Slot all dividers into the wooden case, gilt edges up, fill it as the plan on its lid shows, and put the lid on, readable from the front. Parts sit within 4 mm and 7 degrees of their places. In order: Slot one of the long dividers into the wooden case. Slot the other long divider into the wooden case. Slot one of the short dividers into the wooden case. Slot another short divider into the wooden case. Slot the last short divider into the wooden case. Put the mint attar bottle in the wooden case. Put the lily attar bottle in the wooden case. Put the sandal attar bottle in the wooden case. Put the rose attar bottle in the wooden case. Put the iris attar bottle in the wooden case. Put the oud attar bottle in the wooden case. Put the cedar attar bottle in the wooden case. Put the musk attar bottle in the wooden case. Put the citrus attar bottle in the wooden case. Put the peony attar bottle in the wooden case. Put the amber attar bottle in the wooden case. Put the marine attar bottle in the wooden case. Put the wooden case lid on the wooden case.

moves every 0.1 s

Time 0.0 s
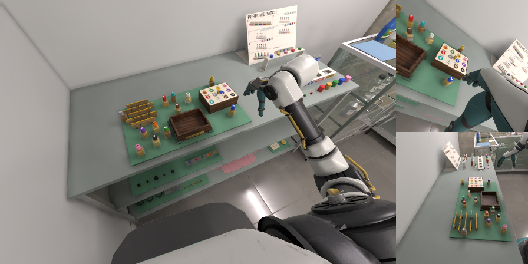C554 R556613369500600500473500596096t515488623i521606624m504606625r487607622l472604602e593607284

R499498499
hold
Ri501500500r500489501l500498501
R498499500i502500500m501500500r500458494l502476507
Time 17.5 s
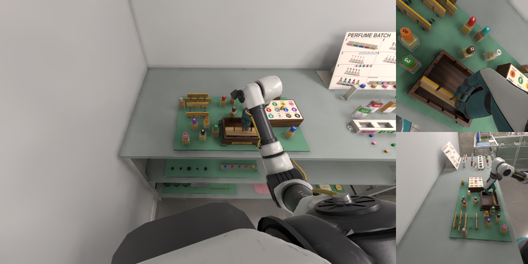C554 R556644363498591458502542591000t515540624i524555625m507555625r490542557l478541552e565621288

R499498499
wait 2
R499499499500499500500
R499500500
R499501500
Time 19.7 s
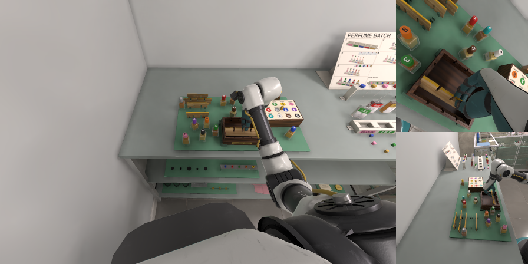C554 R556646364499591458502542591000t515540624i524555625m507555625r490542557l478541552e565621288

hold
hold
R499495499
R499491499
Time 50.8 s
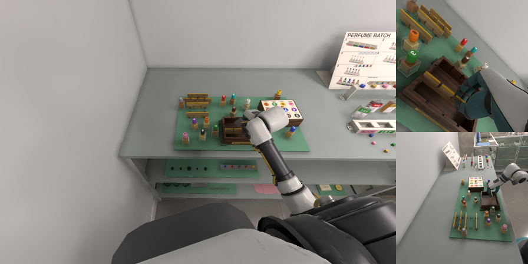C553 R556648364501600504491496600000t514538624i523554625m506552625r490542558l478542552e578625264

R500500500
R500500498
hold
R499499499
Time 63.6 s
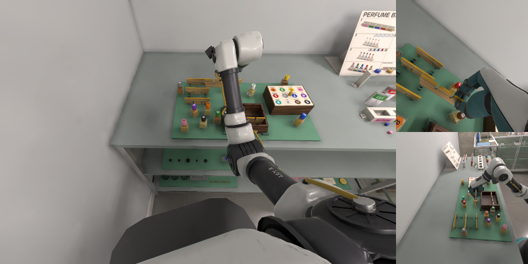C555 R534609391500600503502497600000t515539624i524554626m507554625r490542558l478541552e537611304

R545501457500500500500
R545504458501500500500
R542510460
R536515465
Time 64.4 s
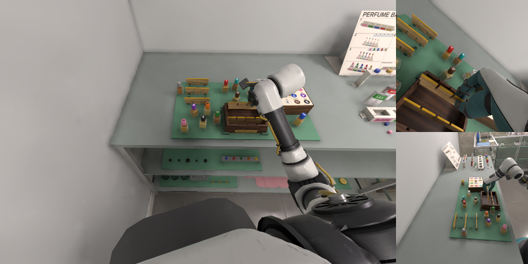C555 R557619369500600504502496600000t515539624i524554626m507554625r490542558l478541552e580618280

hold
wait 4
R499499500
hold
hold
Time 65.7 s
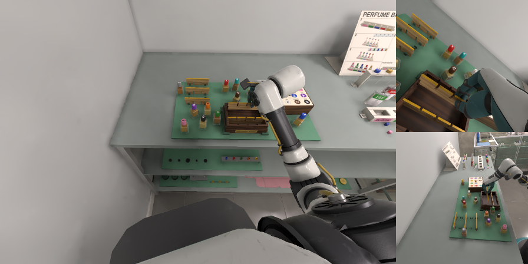C555 R558621369498600503502497600000t515539624i524554626m507554625r490542558l478541552e581617280

R499503500
R499502499
R500501499
hold
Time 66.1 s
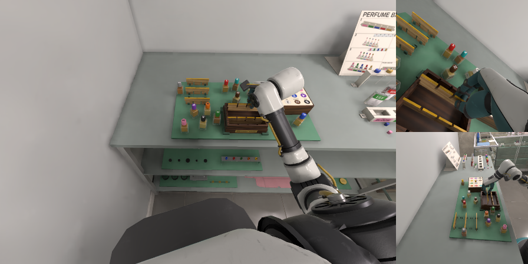C555 R558623369498600503502497600000t515539624i524554626m507554625r490542558l478541552e582617279

hold
R498499499
R496499499
R496499499
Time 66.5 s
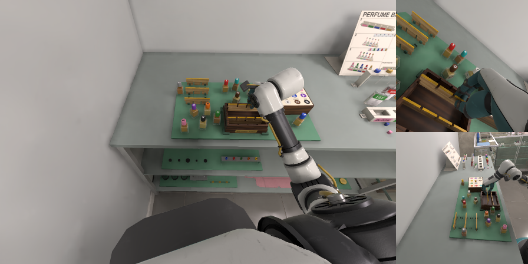C555 R558623369498600503502497600000t515539624i524554626m507554625r490542558l478541552e581618279

R498500499
R500501499
hold
hold
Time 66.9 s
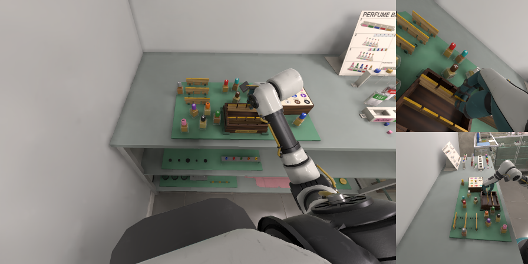C555 R558624369498600503502497600000t515539624i524554626m507554625r490542558l478541552e581618278

hold
R499501500500499500500
R499503500
R499506499
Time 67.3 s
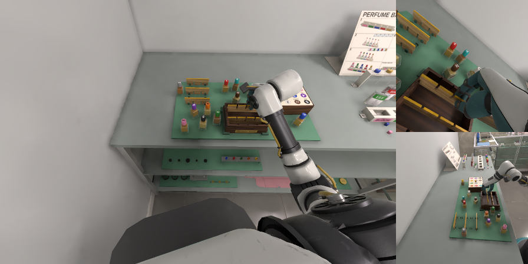C555 R558625369497600503501497600000t515539624i524554626m507554625r490542558l478541552e581618278

R499506499
R499506499
R499504500
R499502501
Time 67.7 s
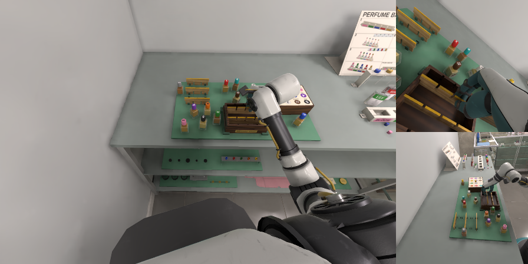C555 R558628369497600503501497600000t515539624i524554626m507554625r490542558l478541552e581619277

R499500502
R500499500
R501499497
R500499495
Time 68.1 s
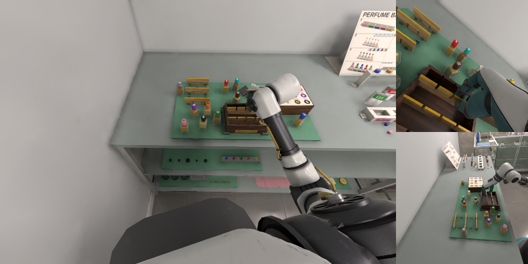C555 R558628370497600503501497600000t515539624i524554626m507554625r490542558l478541552e581619277

R499499495
R497499498
R496499501
R498499502
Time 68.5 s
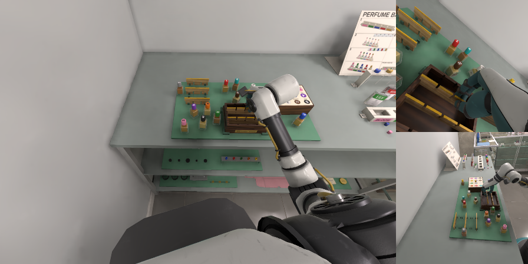C555 R557628369498600503501497600000t515539624i524554626m507554625r490542558l478541552e580619276

R500499502
R500500501
R500500499
R499500498
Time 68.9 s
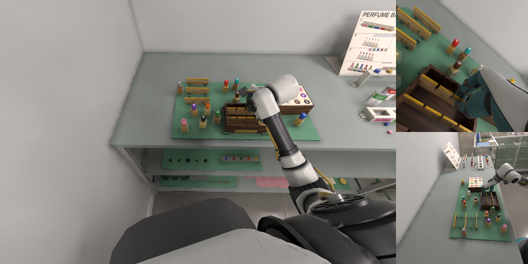C555 R558629370497600503501497600000t515539624i524554626m507554625r490542558l478541552e580619277

hold
hold
hold
R499502499
R499506499
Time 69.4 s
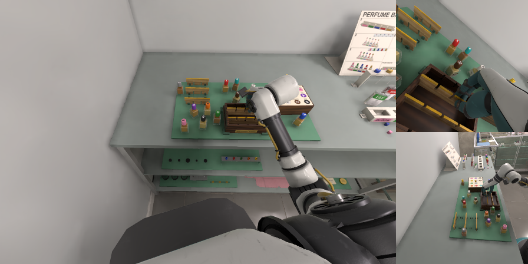C555 R558629369497600503501497600000t515539624i524554626m507554625r490542558l478541552e580619276

R499508499
R499507499
hold
hold
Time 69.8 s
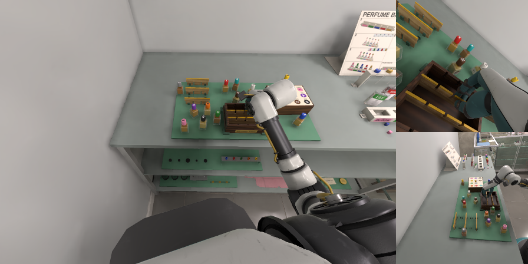C555 R558632369497600503501497600000t515539624i524554626m507554625r490542558l478541552e579620274

R499499500
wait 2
Rt501504499i500498499m500498499
Rt500499500i500499500m500499500
Rt500498500i500502500m500502500
Rt500496500i500504500m500504500
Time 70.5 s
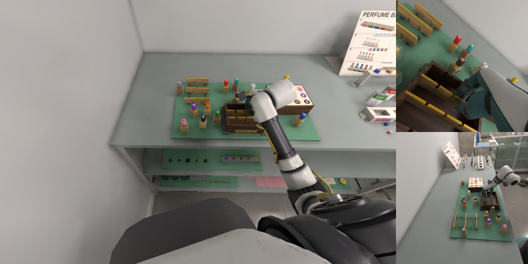C555 R558632369497600503501497600002t515537625i524554626m507554626r490542558l478541552e579620275

R499498499t500495500i500507500m500507500r500500502l500500502
R499498499i500505500r500498503l500499504
Rt500498500m500503500r500499506
Rl501498503
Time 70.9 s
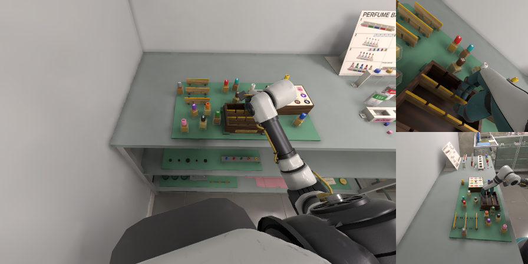C555 R558632369497600503501497600013t515532625i524561626m507560625r490540561l478540556e579620275

R499494500t500501500r500500504l501499503
R499486500m499501500l501499503
R499476500500500499500r500500502l500500502
R499468499498500498500
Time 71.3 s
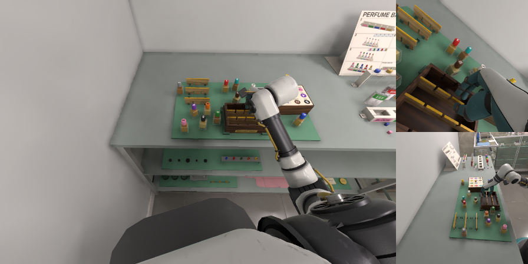C555 R558628369498600503501497600013t515533625i524561626m506561625r490540565l479539559e580619277

R499465499
R498468499498500498500m501500500
R499476499
hold
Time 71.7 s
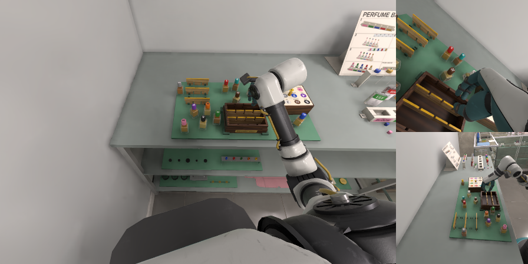C555 R558617369500600500501500600013t515533625i524561626m507561625r490540566l478539559e579616284

R499495500
hold
hold
B501501500
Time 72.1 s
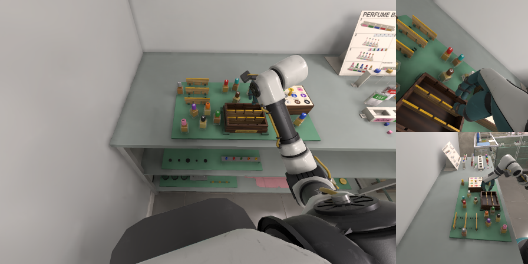C555 R558616369500600500501500600012t515533625i524561626m507561625r490540566l478539559e579616285

B506508501
B513519503
B519528504
B520528504
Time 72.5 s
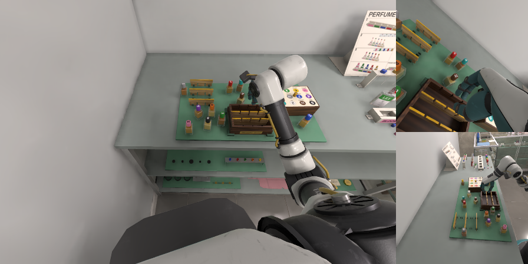C555 R557616369500600501501499600012t515533625i524561626m507561625r490540566l478539559e573616286

B514519502
hold
hold
hold
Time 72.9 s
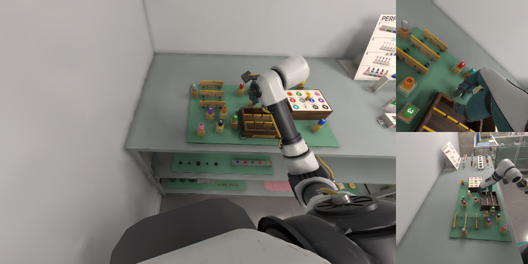C555 R559616369501600500501500600012t515533625i524561626m507561625r490540566l478539559e582615283

R502499498
hold
hold
hold
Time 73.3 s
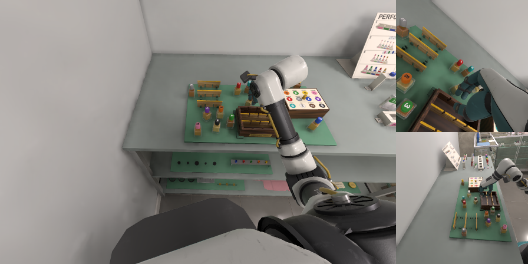C555 R558616369500600500501500600012t515533625i524561626m507561625r490540566l478539559e578616285

hold
hold
hold
hold
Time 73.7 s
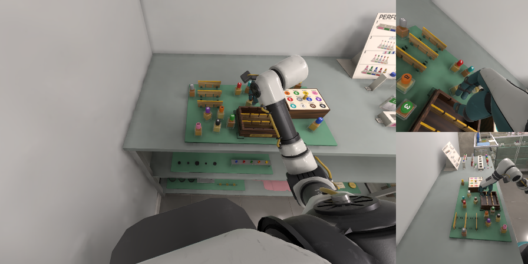C555 R558616369500600500501500600012t515533625i524561626m507561625r490540566l478539559e579616285

R490497502
R481497506
R470500511500501500500
R462505513
